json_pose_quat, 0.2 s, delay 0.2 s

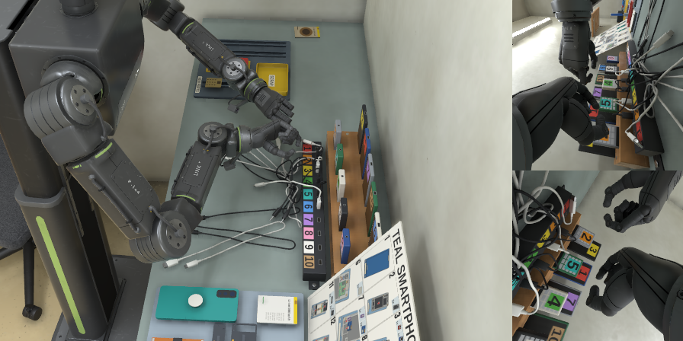R 484 51 139, 92 -35 -20, 38 91 17, 5, tips 15 27 91, 15 52 92, 5 36 62, -9 34 55, -18 33 50. L 462 169 103, 80 -15 -58, -18 87 -47, 5, tips 14 -27 91, 15 -52 92, 5 -37 62, -8 -34 55, -18 -33 50. Base. Camera 492 -991 1109, -7 70 -71, 99 11 0
{"right": {"position": [0.484, 0.051, 0.139], "rotation": [0.628, 0.205, 0.748, -0.060], "gripper": 0.005, "thumb": [0.015, 0.027, 0.091], "index": [0.015, 0.052, 0.092], "middle": [0.005, 0.036, 0.062], "ring": [-0.009, 0.034, 0.055], "little": [-0.018, 0.033, 0.050]}, "left": {"position": [0.462, 0.169, 0.103], "rotation": [0.423, -0.188, 0.869, -0.177], "gripper": 0.005, "thumb": [0.014, -0.027, 0.091], "index": [0.015, -0.052, 0.092], "middle": [0.005, -0.037, 0.062], "ring": [-0.008, -0.034, 0.055], "little": [-0.018, -0.033, 0.050]}, "base": [0.000, 0.000, 0.000]}

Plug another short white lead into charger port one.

{"right": {"thumb": [0.015, 0.027, 0.090], "little": [-0.018, 0.033, 0.051]}, "left": {"position": [0.462, 0.173, 0.097], "rotation": [0.415, -0.193, 0.875, -0.158], "gripper": 0.004, "middle": [0.005, -0.037, 0.063], "ring": [-0.008, -0.033, 0.055], "little": [-0.017, -0.033, 0.049]}}
